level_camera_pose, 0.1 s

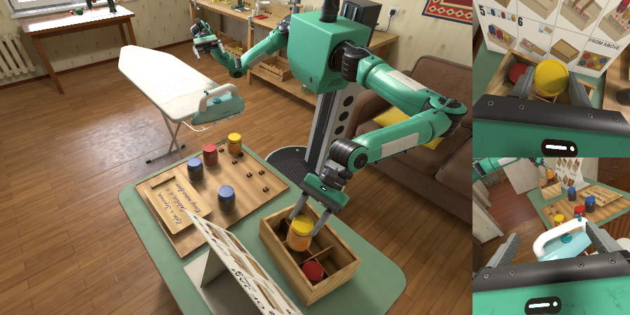R -119 479 1246, 32 28 -91, -95 10 -31, 110. L 173 594 401, -50 73 -46, -68 0 73, 55. Base. Camera 803, 0 67 74, 100 1 0
R470620562532528409405510469110 L543648350450573454432500573055 B500500500

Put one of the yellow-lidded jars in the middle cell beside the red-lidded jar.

R470620561532528409405510469110 L543649350450573454432500573044
